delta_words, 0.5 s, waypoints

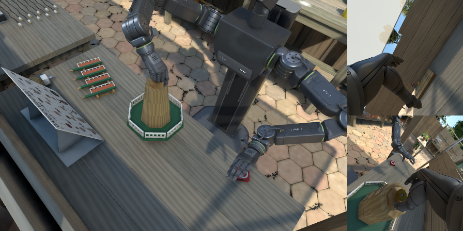R -8 622 625, 1 100 0, 74 -1 -68, 36, tips 12 6 104, 13 72 106, 5 36 62, -9 34 56, -18 32 50. L 289 802 332, -34 66 -67, 64 68 35, 81, tips 13 19 98, 17 -97 101, 3 -98 100, -11 -98 98, -24 -96 80. Base. Camera 972, 6 80 59, 100 -8 0

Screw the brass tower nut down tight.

R right 31 near 27 tipleft 1 close 1t500501501i500500500m500501500r500501500l501500499 L away 1t500501500i500497497r500500500l500500500 B500500500
